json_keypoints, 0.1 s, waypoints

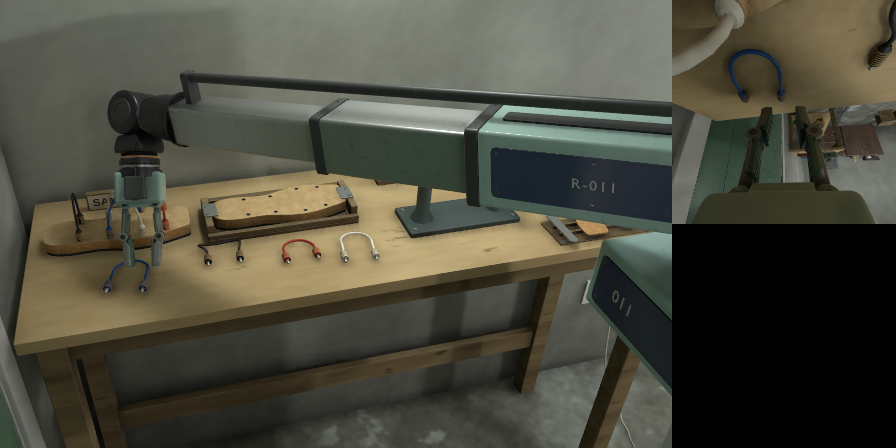R 676 -513 52, 10 55 -83, -98 19 0, 29. Camera 622 396 713, -23 -79 -57, -96 27 2
{"arm": {"points": [663.4, -578.9, 151.9, 699.9, -517.8, 52.2, 651.3, -508.6, 52.3]}}

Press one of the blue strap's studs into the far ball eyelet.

{"arm": {"points": [666.1, -577.8, 145.5, 703.0, -516.6, 46.0, 654.4, -507.3, 46.0]}}
